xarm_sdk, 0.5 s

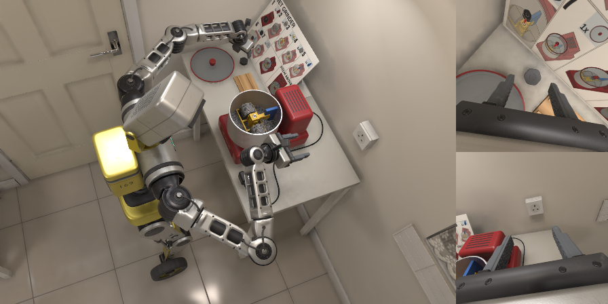R 520 -173 332, 94 3 -34, 3 -100 0, 70. L 622 464 90, 30 16 -94, 47 -89 0, 62. Base. Camera -37 -620 1491, 24 39 -89, 92 -39 7
right.set_servo_cartesian([520.3, -173.1, 332.1, -179.2, -70.4, 1.0])
right.set_gripper_position(541)
left.set_servo_cartesian([621.7, 463.8, 89.9, -179.9, -19.7, 27.7])
left.set_gripper_position(480)
base.move(0.0, 0.0, 0.0)

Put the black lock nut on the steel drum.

right.set_servo_cartesian([520.6, -173.0, 332.3, -179.2, -70.4, 0.9])
left.set_servo_cartesian([628.3, 462.2, 71.1, -180.0, -20.0, 27.6])
